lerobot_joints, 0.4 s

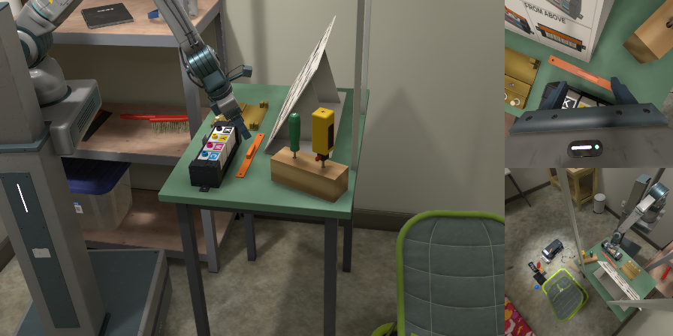R joints 92 45 -13 107 70 22 -90, -13 -569 99, 13 -38 -92, -96 -28 -2, 78. Torso joints 591. Base. Camera -1382 -698 856, 84 7 -54, 4 -100 -6
{"j1.pos": 91.6, "j2.pos": 44.6, "j3.pos": -13.2, "j4.pos": 106.7, "j5.pos": 69.6, "j6.pos": 21.5, "j7.pos": -89.5, "grip.pos": 71, "t1.pos": 591.3, "forward.pos": 0.0, "left.pos": 0.0, "turn_left.pos": 0.0}

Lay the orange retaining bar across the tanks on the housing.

{"j1.pos": 90.5, "j2.pos": 47.3, "j3.pos": -9.1, "j4.pos": 107.2, "j5.pos": 96.7, "j6.pos": 8.6, "j7.pos": -99.5, "grip.pos": 71, "t1.pos": 591.0, "forward.pos": 0.0, "left.pos": 0.0, "turn_left.pos": 0.0}
